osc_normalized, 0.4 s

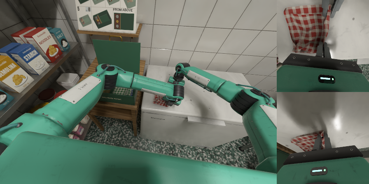R 658 -169 16, -27 14 -95, -24 -97 -8, 11. L 560 -144 16, 30 0 -95, -25 -96 -8, 3. Base. Head 9 52. Camera 130 10 653, 61 9 -79, 15 -99 0

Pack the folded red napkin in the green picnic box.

[0.000, 0.011, -0.001, 0.000, 0.000, 0.000, 0.81, 0.002, 0.003, 0.001, 0.000, 0.000, 0.000, 0.91, 0.000, 0.000, 0.000, 0.000, 0.000]
